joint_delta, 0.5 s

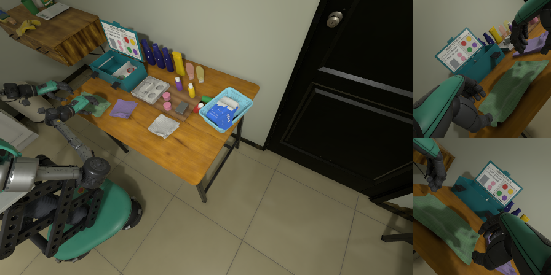R joints 45 29 -67 123 -10 -76 63, 482 25 780, 37 9 -93, 90 21 38, 36, tips 15 21 124, 21 72 125, 4 73 125, -13 72 122, -27 75 109. L joints 1 71 -14 132 23 -33 42, 482 214 782, 34 -12 -93, -86 36 -36, 36, tips 15 -21 124, 21 -73 125, 4 -72 126, -13 -73 121, -27 -75 109. Torso joints 171. Base. Camera 230 -888 1528, 42 30 -86, 48 -87 -7

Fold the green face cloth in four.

R553524578541678424428501t500500500m500501500r500500500l500500500 L763538360437903442159500t500500500i500500500m500500500r500500500l500500500 B500500500
